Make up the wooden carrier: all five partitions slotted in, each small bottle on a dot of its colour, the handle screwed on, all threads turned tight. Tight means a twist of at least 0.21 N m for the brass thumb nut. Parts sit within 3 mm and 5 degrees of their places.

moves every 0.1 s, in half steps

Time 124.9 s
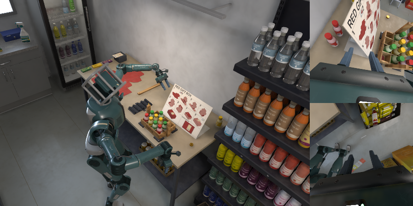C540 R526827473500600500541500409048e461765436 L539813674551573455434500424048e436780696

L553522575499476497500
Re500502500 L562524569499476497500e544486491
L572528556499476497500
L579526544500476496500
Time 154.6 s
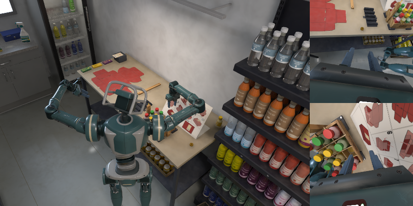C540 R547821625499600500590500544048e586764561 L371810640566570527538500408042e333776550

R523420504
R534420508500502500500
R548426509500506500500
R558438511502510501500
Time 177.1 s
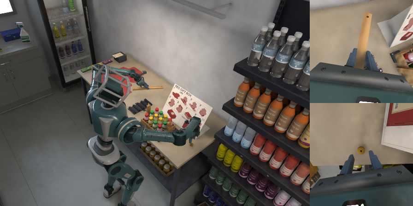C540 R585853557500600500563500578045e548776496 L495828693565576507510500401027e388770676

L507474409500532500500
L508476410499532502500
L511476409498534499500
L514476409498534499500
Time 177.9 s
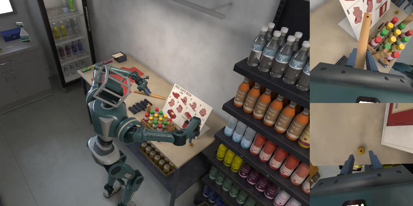C540 R585853557500600500563500578045e548776496 L500818654561576477464501407027e393767675

L527484407500532500500e551490500
L530482404500532500500
L535482400500532500500
L538486399500530500500
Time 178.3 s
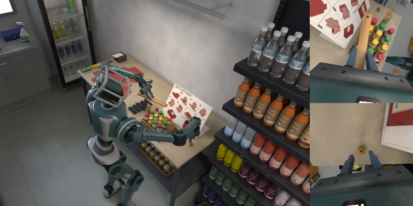C540 R585853557500600500563500578045e548776496 L506815634553577464443501418027e405765675

L542490397498530499500
L544492396498528499500e588492480
L546496402500526500500e590492474
L537504420500520500500e572496475
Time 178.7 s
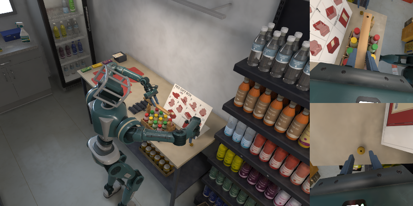C540 R585853557500600500563500578045e548776496 L515813612545576453427500431027e423763671

L526510443500514500500
R500500500 L512506472
L503502490
hold
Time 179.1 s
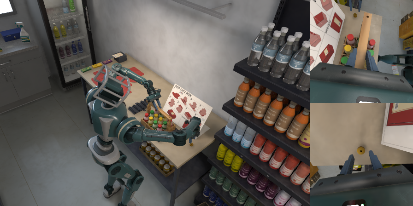C540 R585854557500600500563500578045e548776496 L518815604541577451423500436027e431763668

hold
R501526498500496500500 L499508502498500499500
R500552496500494500500 L499516502
R500562496500494500500 L499520502
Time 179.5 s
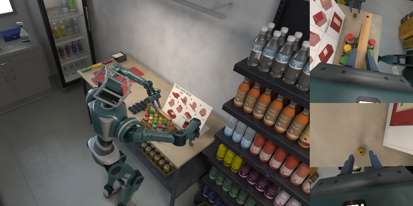C540 R585859556500600500561500579045e548778497 L518816604542576450423500436027e430764668

R501554498500498500460 L500518500
R501532498500500500460 L500520500
R500512500500500500460 L500524500
R500500500500500500465 L500528500
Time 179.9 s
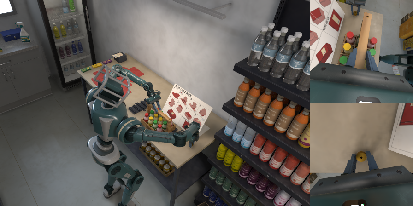C540 R586866556500600500560500580029e548781499 L518821604542576450423500436027e431766669

L500528500
L499518502
hold
hold
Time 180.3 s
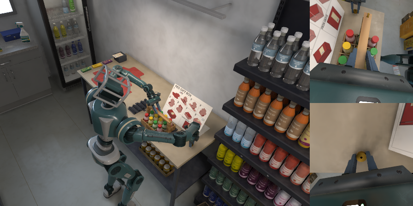C540 R586866556500600500560500580028e548781499 L518824604542576450423500436027e431768669

L500504500500500500515
hold
hold
hold
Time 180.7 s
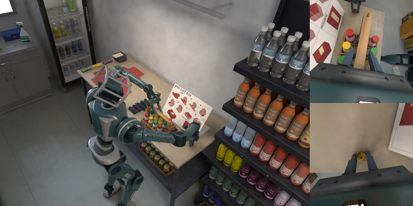C540 R586866556500600500560500580028e548781499 L518825604542576450423500436042e431768669

R496484502500498500500 L499482502
R493456505500494500500 L498452503502498501500
R480432511500490500500 L484430512502492504500
R464420518500486500500 L460424530508486507500
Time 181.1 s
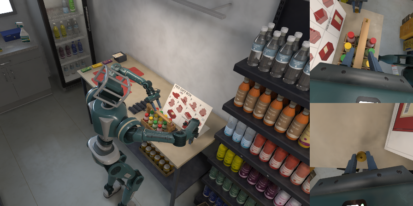C540 R584858557500600500557500582028e548778497 L517816605542577452425500434042e429764669

R451416525500482500500 L435440548510482511503e429440507
R443418530500478500500 L417472563511478513500
R440424532500476500500 L409504569512474516500
R436428534499474502500e496466507 L405522572513474517500
